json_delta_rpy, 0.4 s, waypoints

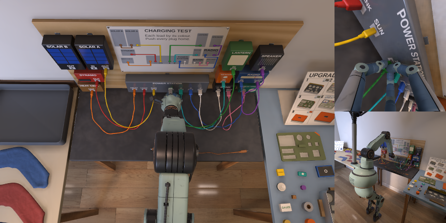R 660 49 853, 81 6 -58, 39 -79 46, 6, tips 0 -15 145, -1 -1 138, -14 9 145. Base. Camera 178 31 1877, 35 2 -94, 9 -100 1

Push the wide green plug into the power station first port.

{"arm": {"position": {"x": 10.9, "y": 1.3, "z": -0.8}, "rotation": {"roll": 0.3, "pitch": -1.7, "yaw": -1.3}, "grip": 0.00, "thumb": {"thumb_x": 0.0, "thumb_y": 17.0, "thumb_z": -9.0}, "index": {"index_x": -5.6, "index_y": -3.3, "index_z": -4.3}, "middle": {"middle_x": 21.1, "middle_y": -15.6, "middle_z": -13.9}}, "base": {"forward": 0.1, "left": 0.0, "turn_left": 0.0}}
